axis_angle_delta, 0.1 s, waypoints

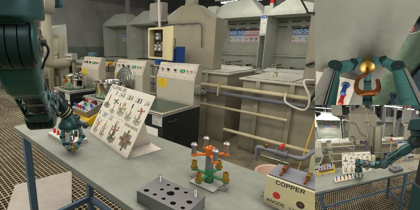R 400 445 25, 0 0 -100, -98 18 0, 26, tips 0 -21 152, 18 11 152, -19 11 152. Base. Camera -85 -585 491, 69 68 -24, 71 -71 1

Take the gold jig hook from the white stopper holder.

position: 0.8 -2.0 2.6; gripper: 1.2; thumb: 0.0 2.0 -1.0; index: -2.5 -1.5 -1.5; middle: 2.4 -1.4 -1.5
base: 0.0 0.0 0.0
